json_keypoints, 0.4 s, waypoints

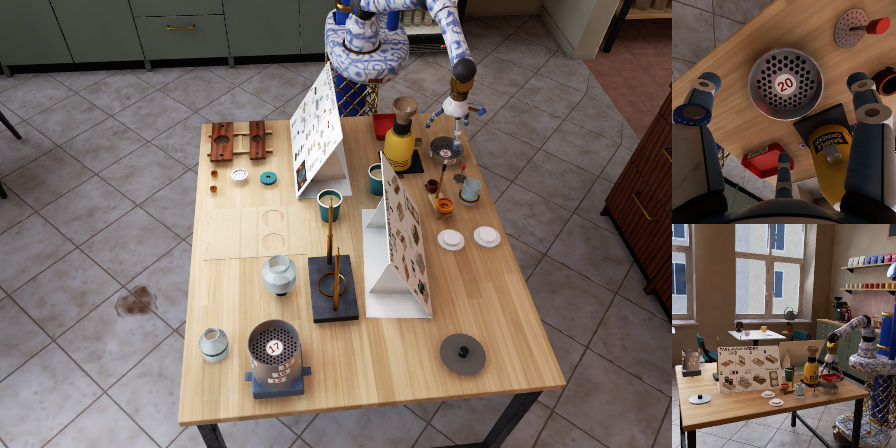R 605 246 875, 0 0 -100, 51 -86 0, 142, tips 0 -82 147, 71 41 147, -71 41 147. Base. Camera 2041 -351 2106, -64 9 -76, 11 99 2
{"arm": {"points": [605.0, 246.2, 994.6, 564.1, 316.1, 874.6, 646.4, 176.5, 874.7], "thumb": [0.0, -81.7, 146.7], "index": [70.7, 41.0, 147.1], "middle": [-70.9, 41.0, 146.8]}, "base": [0.0, 0.0, 0.000]}

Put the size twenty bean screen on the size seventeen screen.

{"arm": {"points": [607.1, 246.6, 911.8, 567.5, 316.5, 791.3, 649.9, 176.9, 792.3], "index": [71.5, 40.2, 147.2], "middle": [-70.9, 40.4, 146.7]}, "base": [0.0, 0.1, 0.000]}
